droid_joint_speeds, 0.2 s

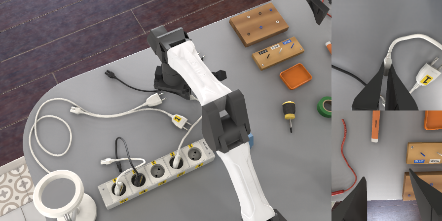R joints 0 24 75 80 88 3, 397 -293 122, 1 3 -100, 4 100 3, 75. L joints 12 57 45 83 88 49, 489 172 21, -8 -2 -100, -60 80 3, 10. Camera 142 584 1082, 30 -28 -91, -63 -77 3

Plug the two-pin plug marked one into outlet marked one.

[0.00, 0.00, 0.00, 0.00, 0.00, 0.00, 0.00, 0.00, 0.02, 0.04, -0.04, 0.00, -0.06, 1.00]
